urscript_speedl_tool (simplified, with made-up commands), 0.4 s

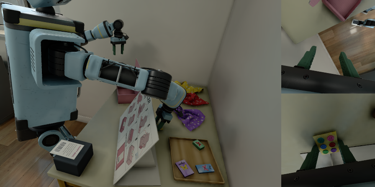R 137 636 711, -35 93 -7, 16 -1 -99, 49. L -151 384 1254, -2 100 -2, -79 -2 -61, 58. Base. Camera 652, 3 51 86, 100 -7 0

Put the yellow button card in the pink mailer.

right: speedl(in_tool([0.023, -0.007, -0.107, 0.02, 0.00, -0.01]), a=5)
right: rq_move(148)
left: speedl(in_tool([0.000, 0.000, 0.000, 0.00, 0.00, 0.00]), a=5)
left: rq_move(120)
set_base([0.000, 0.000, 0.000])
